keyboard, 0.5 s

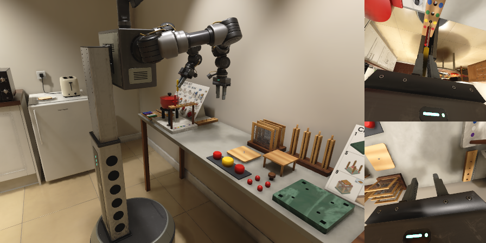R 238 315 1346, 1 100 0, -57 1 82, 40. L -24 266 1464, -52 79 -32, 52 0 -85, 12. Base. Camera 587, 0 33 94, 100 0 0

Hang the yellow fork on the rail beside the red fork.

L> f78 s1 x12
